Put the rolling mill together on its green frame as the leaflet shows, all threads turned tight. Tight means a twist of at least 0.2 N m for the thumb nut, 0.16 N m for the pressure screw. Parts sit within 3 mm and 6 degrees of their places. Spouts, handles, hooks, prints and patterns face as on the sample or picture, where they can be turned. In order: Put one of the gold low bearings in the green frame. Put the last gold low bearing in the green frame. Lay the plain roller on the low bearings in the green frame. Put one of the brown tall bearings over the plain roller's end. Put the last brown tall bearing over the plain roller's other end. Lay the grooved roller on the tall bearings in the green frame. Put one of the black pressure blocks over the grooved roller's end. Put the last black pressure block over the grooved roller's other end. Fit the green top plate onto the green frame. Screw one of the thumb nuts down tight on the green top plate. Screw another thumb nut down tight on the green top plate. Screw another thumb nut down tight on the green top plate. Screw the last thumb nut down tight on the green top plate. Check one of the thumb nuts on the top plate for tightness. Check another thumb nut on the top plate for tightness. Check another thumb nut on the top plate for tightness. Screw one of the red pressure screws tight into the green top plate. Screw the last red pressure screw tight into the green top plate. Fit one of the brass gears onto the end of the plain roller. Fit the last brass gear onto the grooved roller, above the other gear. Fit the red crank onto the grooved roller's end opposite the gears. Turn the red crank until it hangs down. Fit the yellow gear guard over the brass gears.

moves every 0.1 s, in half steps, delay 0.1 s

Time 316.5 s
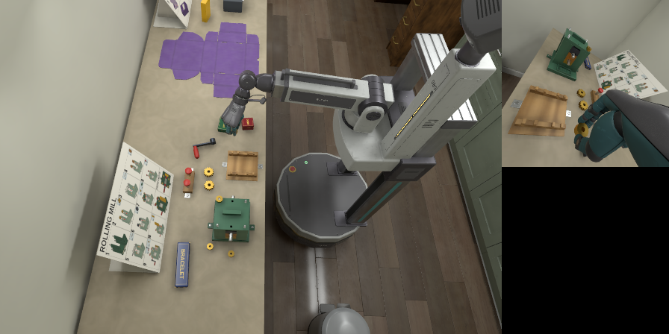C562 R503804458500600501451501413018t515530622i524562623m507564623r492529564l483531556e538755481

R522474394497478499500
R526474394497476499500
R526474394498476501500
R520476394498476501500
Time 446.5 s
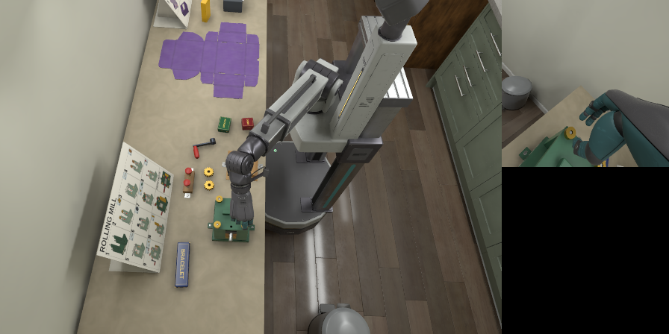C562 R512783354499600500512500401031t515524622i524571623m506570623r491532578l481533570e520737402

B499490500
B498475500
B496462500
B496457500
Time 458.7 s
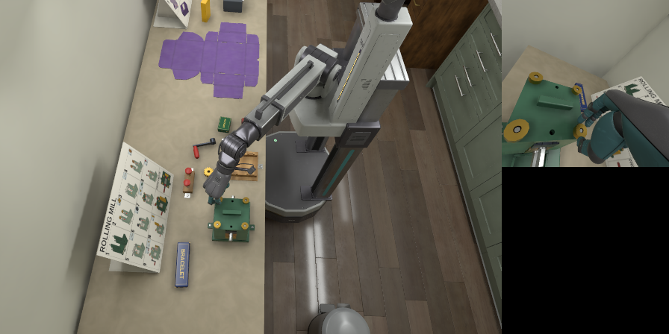C562 R488794378500600500444500417022t509529621i525563623m507569624r492528565l483531557e516747423

R497464478500480500500t504496500i500506500m500502499r499501506
R496472468500470500500t503498501l500501508
R494482458500466500500i500503500m500501500r500501503l500501505
R496494455500464500500t502500500r500502506l500502505
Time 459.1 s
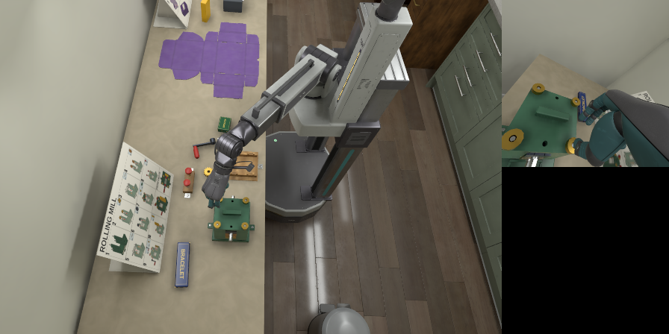C562 R488787372500600500459500409032t514524622i524570623m507571623r492529572l482531564e512741419

R495500451499462498500t501500500r500501503l500502504
R495504451499462498500i499500500r500501503l500501502
R495506453498464501500r500501502l500500502
R496510455498464501500
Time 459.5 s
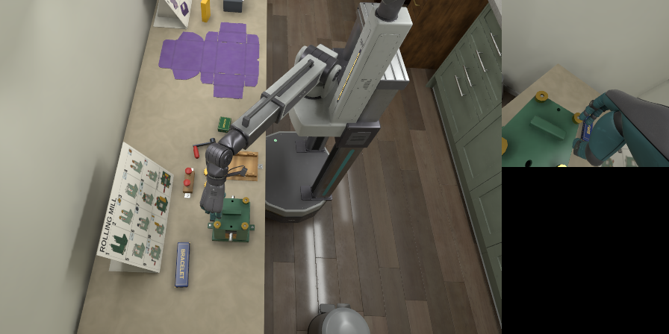C562 R488788361500600501485501401032t515524622i524571623m507571623r492531577l482532568e504741410

R496516463499468498500l500500503
R495526472499472498500
R497530484497482499500
R498530494500490500500t500502500i500501500m500498500
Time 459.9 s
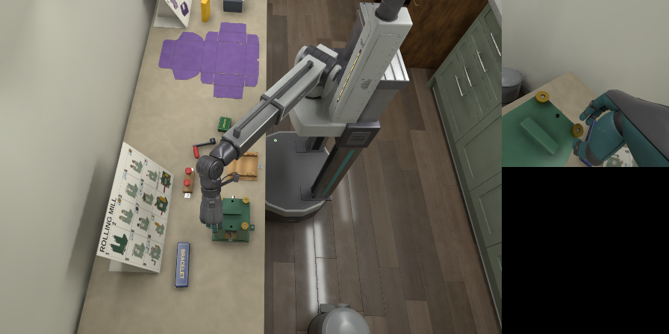C562 R487792354500600501508501400032t515524622i523571623m507571623r492532578l482532570e497744401

R498522501500496500500t500505500i500497500m500495500
R498514501i500493500
Rt500504500i500491500m500495500
Rt500504500i500497500m500495500
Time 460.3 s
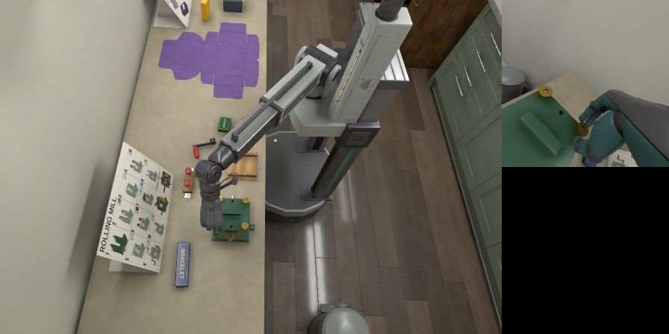C562 R487797353500600501511501401024t515528622i523566623m506567623r492532578l482532570e496748400

Rt500504500i500501500m499500500
Rt500501500i500499500m500499500
Rt501506498i500496499m500496498r500499498l501500499
Rt501511496i499492499m500492497r500499496l501499496
R499500503500508500500t502516494i499491498m499490496l502499496
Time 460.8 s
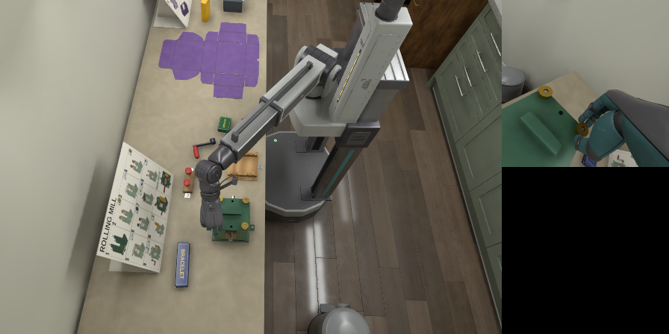C562 R487797353500600501511501401020t515530622i524565623m506566623r492532578l482532570e496748400

R499500503500542500500t502518493i498490498m499489496r500499496l502499496
R501500502500580500500t502520492i498490497m500488495r500499496l502500496
R501500502500600500500t504521491i498489497r500499496l501499496
R500498500500596500500t507522491i498488497m500488495r500499496l501499496
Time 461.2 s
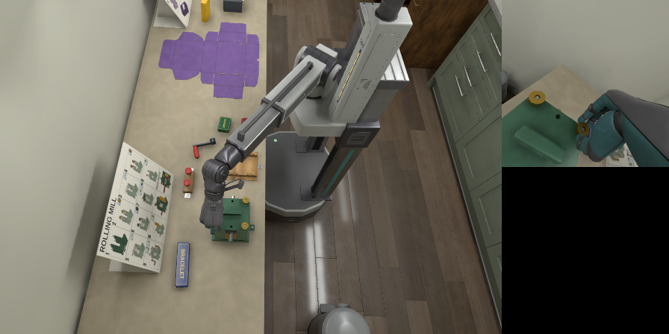C562 R487797353501600501481501402016t511532621i524563623m506564622r492530573l484531564e504748401

R498498501498562501500t511524489i497486496m499485494r500499496l500499496
Rt514526488i497486496m498484493r500499496
Rr500499496
Rt517527488r500499496l500501499
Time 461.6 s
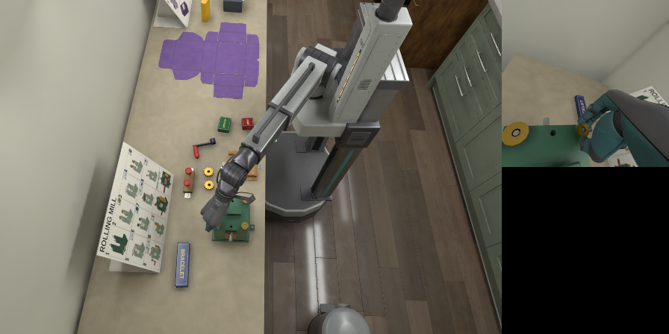C562 R487797353501600499439500420015t506533620i524561623m507564623r492529569l484530559e514749399

Rt513520492i498490497m500488495r500500497
R500496500502502499500t504507498i499496499m501496499r500501500l500500501
R500496500t499500500i499500500m501501500r500500502
Rt500499500m500501500r500500502
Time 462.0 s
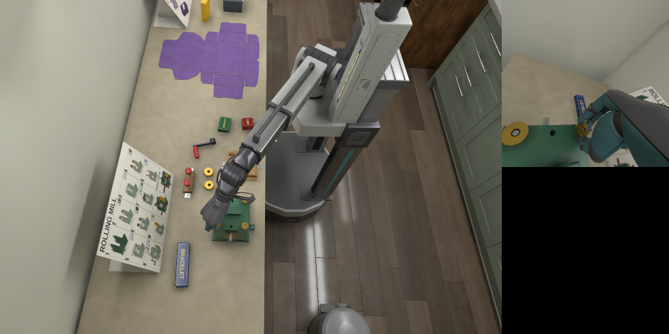C562 R487797353501600500439500421016t506532621i524562623m506565623r492529567l483530558e514748399

R501496502i500501500m500501500
R499492503t501500500m500501500
R497484505t501498500i500503500m500503500
R492470513500502500500t504493500i500506500m500506499r500501503l500500502
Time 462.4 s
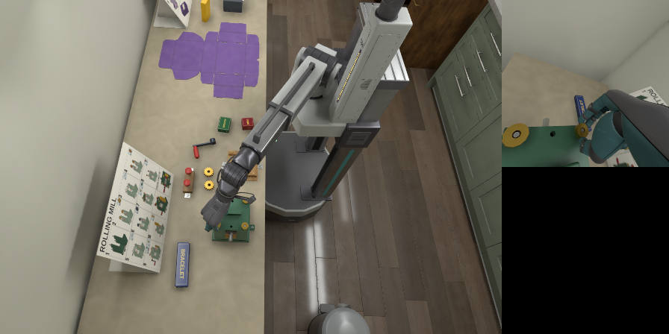C562 R488795353501600500439501421020t506531621i524564623m506567623r492529568l483530559e515748398

R483460525500506500500t506497501i500502500m500502500l500500504
R467466547500510500500t506496501i500504500m500503500r499502507l500501507
R455482567500514500500t505495501i500506500m500505500l500501507
R447502583500516500500t503493500i500508500m500507500r499501503l499502505
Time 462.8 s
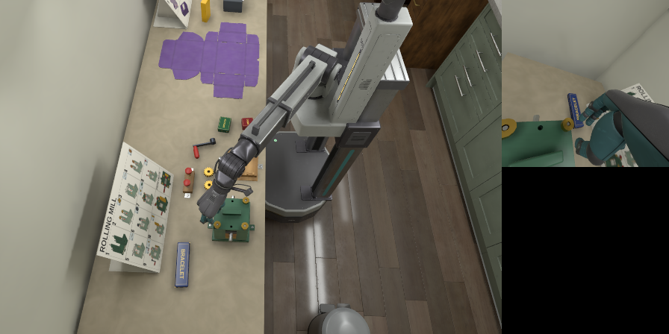C562 R483789360500600500435500424029t512526622i524569623m506571623r492530574l483530565e513742403

R443516588500518500500t502494500m500504500r500501502l499502504
R439526590500518500500m500501500l500501503
R441532589500518500500r500500501l500501502
R443536588502518499500l500500502
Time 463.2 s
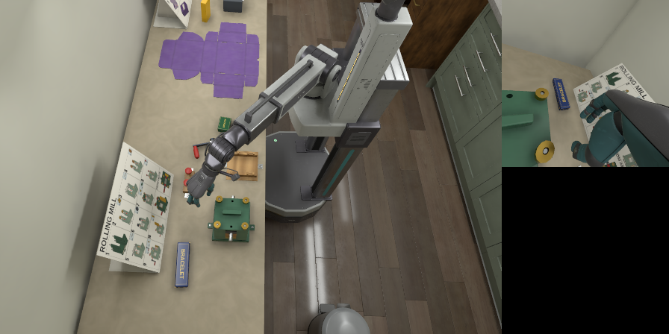C562 R472793378501600499426500433042t515519622i524576623m506577623r492532578l482532569e507744417

R442538586502518499500
R443542584501518502500
R447548581501518502500
R454554572500518500500
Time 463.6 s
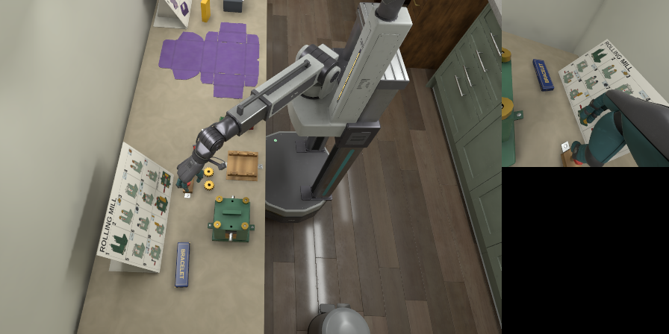C562 R460801396500600500418500443042t515519622i524576623m506577623r491531578l482532570e500752431

R461558559502516499500
R473552540502512499500
R485538524501508502500
R493520511
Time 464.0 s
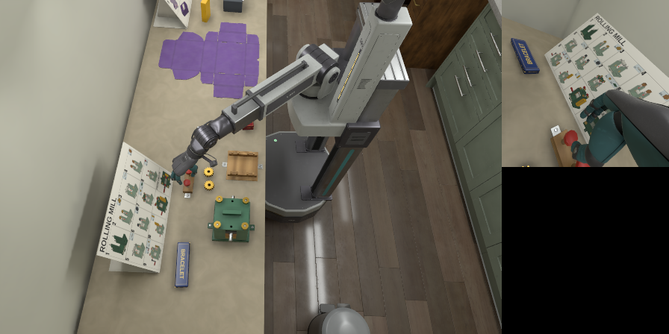C562 R453813407501600500412501452042t515519622i524576623m506577623r491531578l482532570e495761439

R497504505500502500500
hold
hold
hold
R498506501
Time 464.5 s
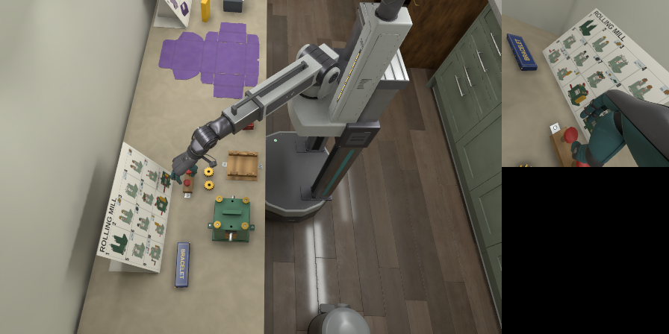C562 R453814408501600500411501453042t515519622i524576623m506576623r491531578l482532570e495763440

R498514501501500502500
R498526501
R499534503t500501500i500498500m500498500
R499534503t500505500i500496500m500495500
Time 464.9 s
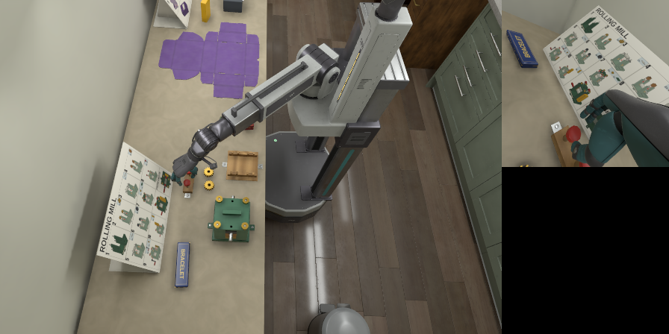C562 R453818408500600500411500453042t515519622i524576623m506576623r491531578l482532570e495766440

R499530503i499498500m500498500l501500500
R498522501t500500501i500499500l500501500
R498512501t500501500i500499500m500499500
Rt501504499i500497500m500497500
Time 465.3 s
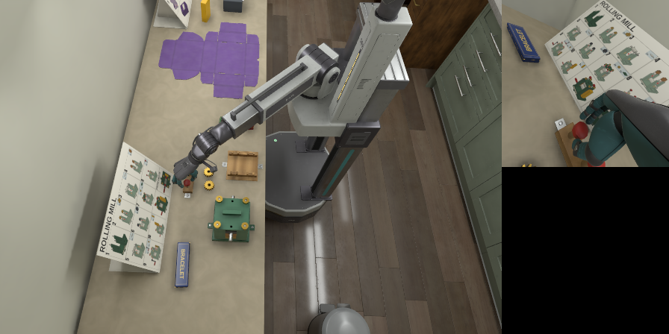C562 R453824407500600500412500453036t515522622i524573623m506574623r491531578l482532570e495771439

Rt500502500i500499500m500499500
R499500503t500503500i500499500m500499500l501500500
Rt500507499i500497500m500497499r500499497l501499498
Rt500502500m500497500r500500499l501500501
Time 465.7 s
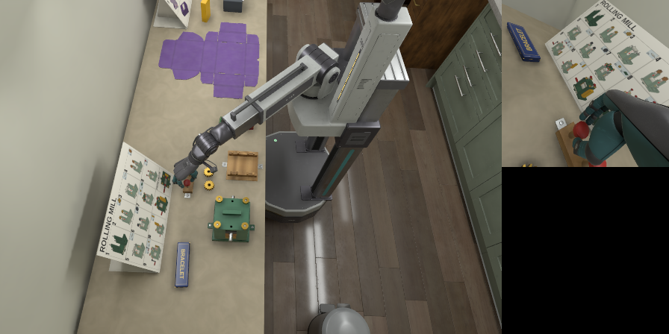C562 R453824408500600500412500453031t515525622i524571623m506572623r491531578l482532570e495772439

Rt500503500i500495500m500496500r500500501
Rt500498501i500500499m500496501
Ri500501500m500496500
Rt500502500i500498500m500500499r500500499
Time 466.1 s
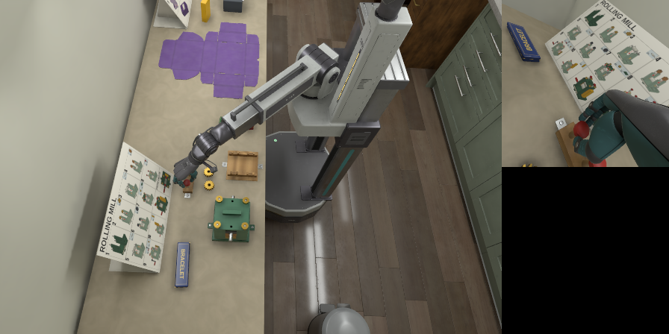C562 R453824408500600500411500453027t515526622i524568623m506567623r491531579l482532570e495772439

Rt501509498i499495500m500499499r500500497l500500499
Rt501510497i499494499m500498499r500499496l501499496
R499496503t500507497i500496499r500499496
R499490503t500507498i500495499m500496499r500499496l502499496
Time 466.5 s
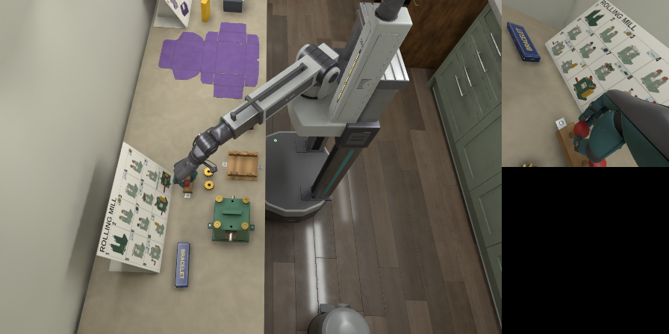C562 R453824408500600500411500453024t515528622i524568623m506568623r492531576l482532568e495772439

R498478501t501508498i499494499r500499496l502500496
R498472501t501509498r500499496l502500496
R498472501t501510497r500499496l501499496
R499480503m500496498r500499496l500499496
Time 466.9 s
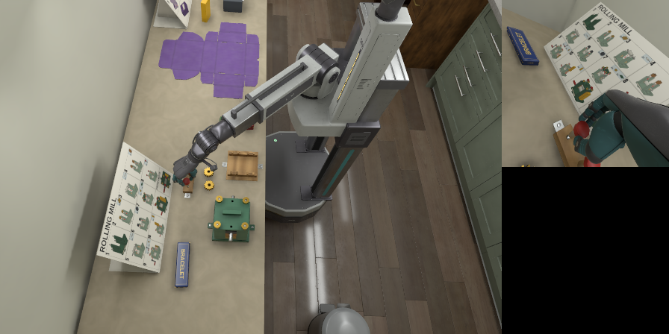C562 R453820407500600500411500453024t515528622i524567623m506567623r492530572l484531563e495769439

R499488503r500499496
Rt501510497i499494499m500495498r500499496l500500498
Rm500495499r500499496l500501498
Rt501511497i499493499r500500496
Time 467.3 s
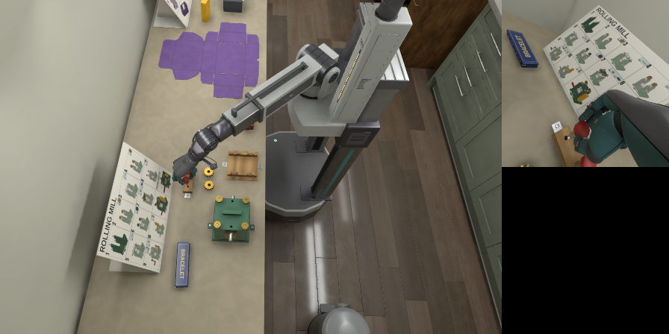C562 R453818408500600500411500453024t515528622i523567623m506567622r492528568l483530559e496766440

hold
R498488501500494500500r500500497
R502476499500486500500r500501497l501500500
R508458498500476500500t501512496m500494498
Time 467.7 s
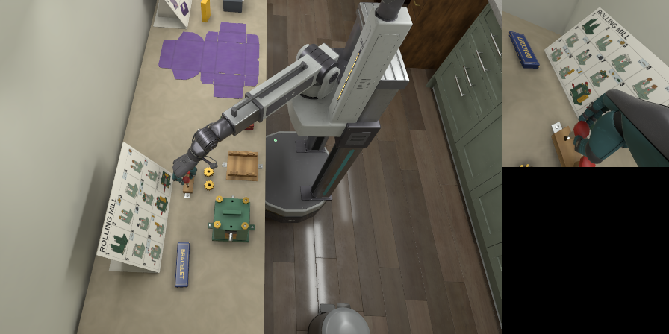C562 R453816407500600500413500451024t515528622i523567623m506567623r492528565l483531557e495766440

R513446494500468500500
R518440490500462500500i499493498
R525440486500460500500t501513496i499492498
R530442482500462500500
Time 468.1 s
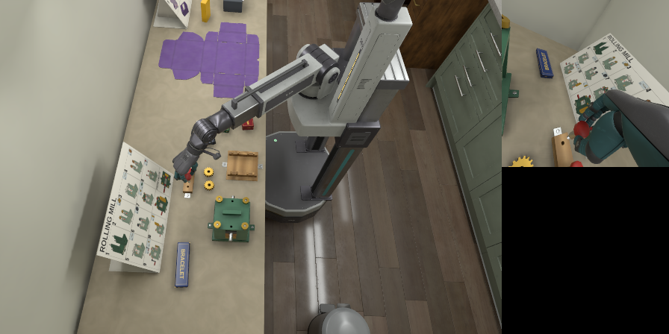C562 R457805405499600501427500431023t515529621i523567623m506567623r492529564l483531556e495757442

R534446481499462498500
R537450477499460498500
R539452477497460499500
R542456474497462499500
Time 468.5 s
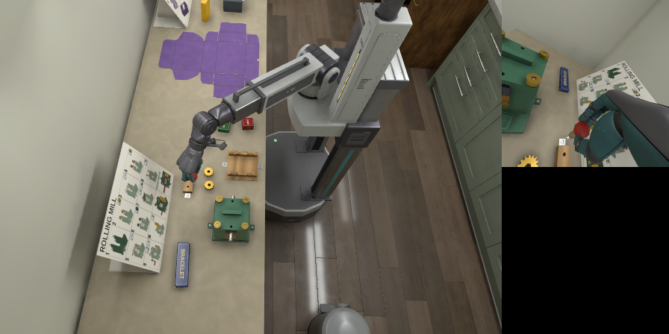C562 R464794400499600501450500414023t515529621i524567623m506567623r492529564l483531556e495747442

R546462472499462498500
R548466472499460498500
R548468472499460498500
R549472469500462500500
